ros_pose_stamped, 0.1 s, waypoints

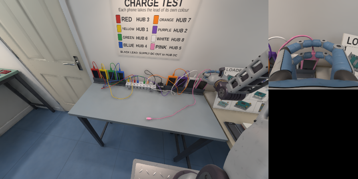R 922 -260 1060, 98 -11 -14, -7 -97 24, 0, tips 19 -7 129, 18 3 130, -18 12 129, -18 -11 129. Base. Head 9 42. Camera 282 202 1415, 73 11 -67, 15 -99 0
pose: {position: {x: 0.9220, y: -0.2601, z: 1.0601}, orientation: {x: 0.753, y: 0.052, z: 0.646, w: 0.118}}
gripper: {position: 0.0000}
thumb: {thumb_x: 0.0186, thumb_y: -0.0074, thumb_z: 0.1291}
index: {index_x: 0.0184, index_y: 0.0031, index_z: 0.1302}
middle: {middle_x: -0.0184, middle_y: 0.0116, middle_z: 0.1290}
ring: {ring_x: -0.0184, ring_y: -0.0105, ring_z: 0.1286}
base: {forward: 0.0000, left: 0.0000, turn_left: 0.000}
head: {pan: 0.151, tilt: 0.740}

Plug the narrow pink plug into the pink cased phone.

pose: {position: {x: 0.9405, y: -0.2657, z: 1.0588}, orientation: {x: 0.729, y: -0.013, z: 0.684, w: 0.040}}
thumb: {thumb_x: 0.0185, thumb_y: 0.0050, thumb_z: 0.1208}
index: {index_x: 0.0184, index_y: -0.0162, index_z: 0.1145}
middle: {middle_x: -0.0184, middle_y: -0.0082, middle_z: 0.1166}
ring: {ring_x: -0.0184, ring_y: 0.0086, ring_z: 0.1171}
base: {forward: 0.0000, left: 0.0006, turn_left: 0.000}
head: {pan: 0.150, tilt: 0.740}
